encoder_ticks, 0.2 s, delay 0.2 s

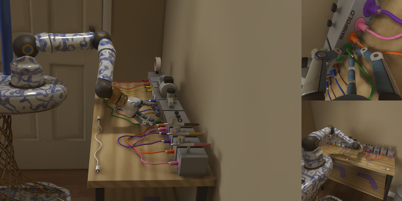R joints -20 82 -64 114 -27 -81 -113, 627 -187 44, 85 1 -53, -53 1 -85, 23, tips 0 -27 147, 16 8 147, -12 7 145. Torso joints 530. Base. Camera 421 -1585 660, 13 93 -35, 99 -11 6
1823,2983,1316,3350,1738,1132,761,23,0,-27,147,16,8,147,-12,7,145,530,0,0,2048

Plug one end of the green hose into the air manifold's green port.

1846,3037,1405,3350,1948,1041,673,27,0,-21,147,18,11,147,-21,12,147,530,0,0,2048
